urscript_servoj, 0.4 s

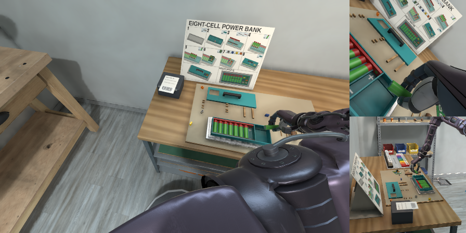R joints 36 117 -103 114 -39 -17 149, 188 -529 89, 0 1 -100, 87 -49 0, 13, tips 12 25 104, 20 51 106, 6 52 105, -8 35 47, -19 36 43. Torso joints 705. Base. Camera 112 -36 613, 49 -25 -84, -46 -89 0
servoj([0.6287, 2.0487, -1.8034, 1.9857, -0.6762, -0.2959, 2.5980])
rq_move(214)
set_thumb([0.012, 0.025, 0.104])
set_index([0.020, 0.051, 0.106])
set_middle([0.006, 0.052, 0.105])
set_ring([-0.008, 0.035, 0.047])
set_little([-0.019, 0.036, 0.043])
set_torso([0.705])
set_base([0.000, 0.000, 0.0000])

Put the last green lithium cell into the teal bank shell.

servoj([1.2472, 2.1284, -2.0086, 1.8769, -1.0112, 0.3169, 2.2961])
rq_move(255)
set_thumb([0.014, 0.042, 0.099])
set_index([0.018, 0.041, 0.102])
set_middle([0.005, 0.043, 0.102])
set_little([-0.018, 0.036, 0.042])
set_torso([0.703])
set_base([0.000, 0.000, -0.0006])
